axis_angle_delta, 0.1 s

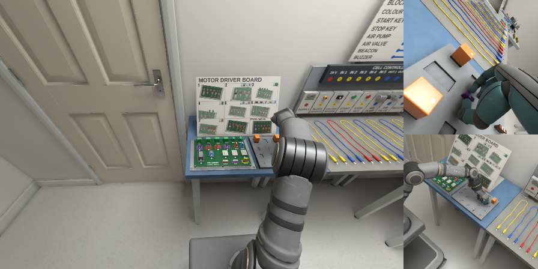R 488 -299 20, 0 0 -100, -4 -100 0, 6, tips 15 26 90, 15 53 91, 6 37 62. Base. Camera 23 153 550, 74 -5 -67, -6 -100 0

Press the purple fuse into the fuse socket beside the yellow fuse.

position: 0.0 0.0 0.0; gripper: 0.5; thumb: 0.0 0.2 0.0; index: 0.0 -0.3 0.0; middle: 0.0 0.0 0.0
base: 0.0 0.0 0.0
